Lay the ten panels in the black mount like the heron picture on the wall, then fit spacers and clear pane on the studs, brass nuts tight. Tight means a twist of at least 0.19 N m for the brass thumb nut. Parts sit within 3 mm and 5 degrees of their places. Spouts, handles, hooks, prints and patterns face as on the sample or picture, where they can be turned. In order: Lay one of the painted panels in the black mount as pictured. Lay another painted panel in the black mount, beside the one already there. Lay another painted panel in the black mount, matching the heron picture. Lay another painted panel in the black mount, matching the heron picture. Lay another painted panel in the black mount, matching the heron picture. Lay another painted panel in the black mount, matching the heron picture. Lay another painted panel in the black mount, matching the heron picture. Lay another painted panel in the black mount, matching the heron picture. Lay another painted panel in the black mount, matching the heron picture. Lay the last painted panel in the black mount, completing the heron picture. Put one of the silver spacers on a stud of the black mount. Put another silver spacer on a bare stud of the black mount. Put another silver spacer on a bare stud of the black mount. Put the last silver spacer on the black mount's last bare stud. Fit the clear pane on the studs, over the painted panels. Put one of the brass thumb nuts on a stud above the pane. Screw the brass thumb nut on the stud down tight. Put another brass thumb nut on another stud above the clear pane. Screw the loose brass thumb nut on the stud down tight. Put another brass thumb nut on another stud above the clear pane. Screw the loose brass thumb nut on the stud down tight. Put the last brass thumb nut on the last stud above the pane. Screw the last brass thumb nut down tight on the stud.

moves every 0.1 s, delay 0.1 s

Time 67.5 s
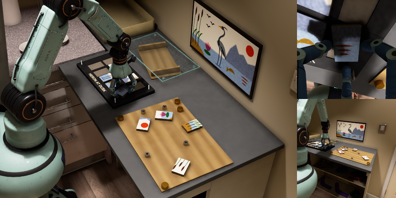C540 R470786602500600500540500408058t500463647i532518646m468519647e430660560

hold
hold
R500500500500499500500t500507500i495497500m505497500
Rt500513500i490494500m510494500
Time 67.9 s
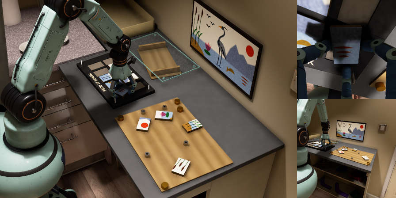C540 R470787602500600500540500408058t500463647i532518646m468519647e430660560

Rt500512500i490494500m510494500
Rt500502499i498498499m501499499
Rt500504497i495494497m502499498
R500501500t500506496i491492496m504498497
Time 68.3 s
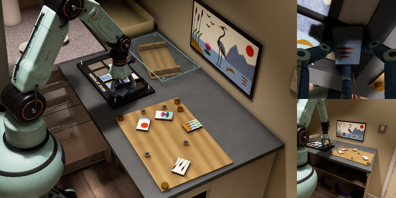C540 R470787602500600500541500409048t500468647i529519647m475515646e430660560

Ri492492497m505497498
Rt500509498i491491497m506497498
hold
hold
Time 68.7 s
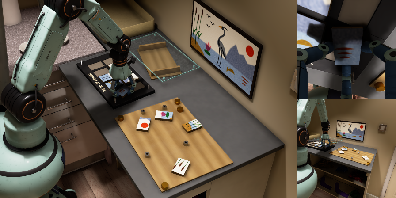C540 R470787602500600500541500409046t500469647i529518647m476514645e430660560

hold
R500495500
R500490500500501500500
R499489500500503500500
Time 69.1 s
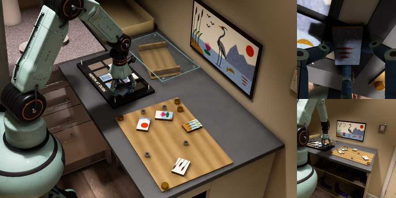C540 R470785602500600500540500408046t500469647i529518647m476514645e429659559

R499490501501504500500
R498494501502508500500
R496499501503511501500
R496501501503512501500
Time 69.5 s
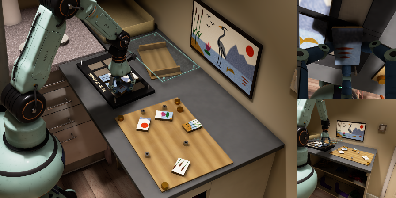C540 R468782603500600503530503405046t500469647i529518647m476514645e427657557

R496501501503512500500i492490497m505498499
R496501501503512500500
R496501501503512500500
R496501501503511500500
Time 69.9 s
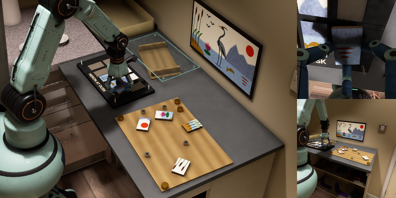C540 R467783603500600507512507401046t500469647i529517647m477515646e426656556

R497500501503508500500
R498500500501504500500
R500500500500502500500
R500500500
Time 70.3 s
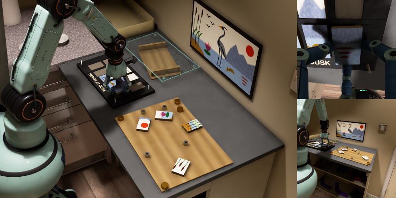C540 R466783604501600510504510401046t500469647i530517647m477515646e425656556

hold
R500501500i491491496m503498499
R500505500501501499500
R499509500
R499509499
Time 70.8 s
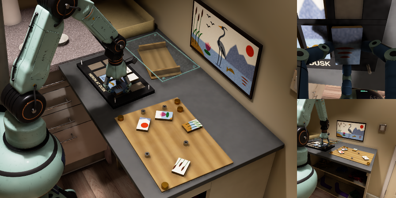C540 R466783604502599510503510401046t500469647i529517646m477514646e426656556

R499507500
R500504500
R500502499
R500501498
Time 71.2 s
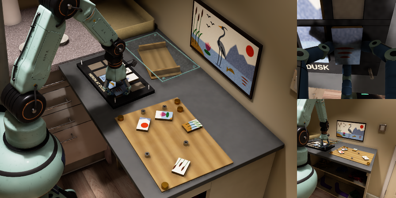C540 R466786604502599510503510401046t500469647i529517646m476514646e427657557

R499500498
Rt500509497i491491497m503499500
hold
hold
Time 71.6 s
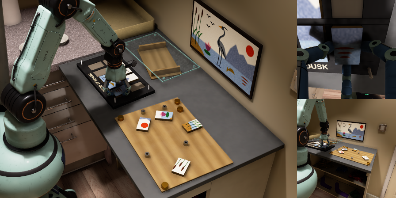C540 R465787603502599510503510401046t500468647i529517646m476514646e427657557

R500501500t500505499i495495499m501500500
Rt500500501i499500500m500500499
Rt500498500i502501500m498501500
Rt500496500i504502500m496502500
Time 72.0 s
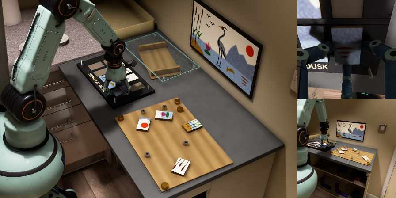C540 R465786603502599510503510401048t500467648i530518646m476515646e427657557

Rt500497499
hold
hold
Rt500498500m498502500
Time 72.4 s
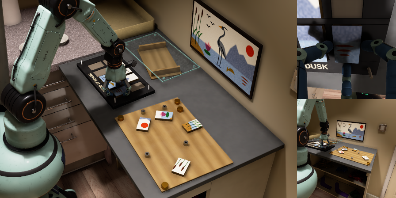C540 R465787603502599510503510401052t500465647i532519646m474516646e427657557

R500497500
R501489500497500500500t500497500i502502500m498502500
R505480493495497501500i499500500m497501500
R511473481493491501500t500500501i498499500m497501501
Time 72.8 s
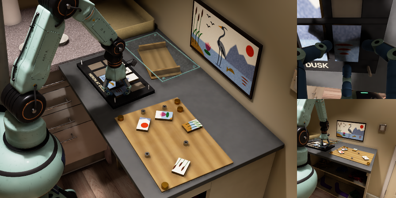C540 R466783602502600508503508400057t500463647i534520646m472517646e425655555

R518476467493485501500t500501500
R524488456496480501500
R528497449499477500500
R528500447500476500500t500501500
